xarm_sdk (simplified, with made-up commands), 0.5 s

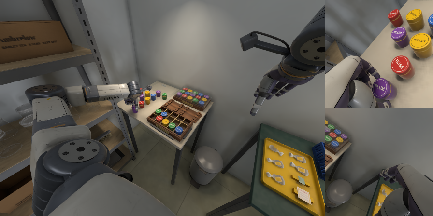R 519 -1 335, 0 0 -100, 100 0 0, 96, tips 15 -12 123, 21 106 124, 4 106 125, -13 107 122, -28 104 102. L 446 588 48, -1 0 -100, -28 -96 1, 33, tips 15 -14 124, 15 -80 125, 6 -43 74, -10 -40 66, -22 -39 60. Base. Camera 115 54 544, 58 49 -65, 64 -77 0
right.set_servo_cartesian([519.1, -0.7, 335.2, 180.0, 0.0, 90.0])
right.set_gripper_position(850)
right.move_thumb(15.0, -12.0, 123.1)
right.move_index(21.1, 105.6, 124.2)
right.move_middle(4.0, 106.3, 125.3)
right.move_ring(-12.5, 106.7, 121.6)
right.move_little(-28.1, 104.4, 102.2)
left.set_servo_cartesian([446.0, 588.0, 48.0, 179.7, 0.2, -16.3])
left.set_gripper_position(289)
left.move_thumb(15.0, -13.9, 124.3)
left.move_index(15.2, -79.5, 125.2)
left.move_middle(6.5, -43.4, 74.0)
left.move_ring(-10.2, -40.5, 66.0)
left.move_little(-21.8, -38.6, 59.7)
base.move(0.0, 0.0, 0.0)

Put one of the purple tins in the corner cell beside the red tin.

right.set_servo_cartesian([519.0, -0.5, 335.4, 180.0, -0.1, 90.0])
left.set_servo_cartesian([446.0, 588.0, 48.2, 179.7, 0.2, -16.4])
left.set_gripper_position(174)
left.move_thumb(15.2, -22.2, 124.4)
left.move_index(15.2, -72.0, 125.3)
left.move_middle(5.7, -43.6, 73.6)
left.move_ring(-10.3, -40.3, 65.4)
left.move_little(-21.5, -38.6, 59.7)
